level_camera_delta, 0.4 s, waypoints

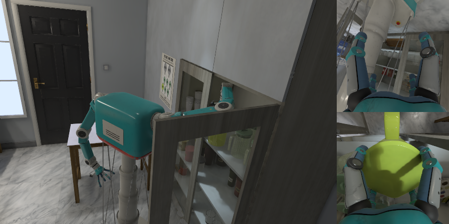R 415 570 1353, 0 100 -1, 45 0 89, 122, tips 0 -69 123, 67 0 123, 0 66 123, -67 0 123. L -410 1227 1408, 68 69 -23, -47 66 59, 126, tips 0 73 123, 73 0 123, 0 -73 123, -73 0 123. Base. Camera 1911, 3 38 92, 100 -8 0

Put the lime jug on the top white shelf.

R573503524501499500485t500531504i454489500m498463502r550490498 L500500500500500500500 B501500500
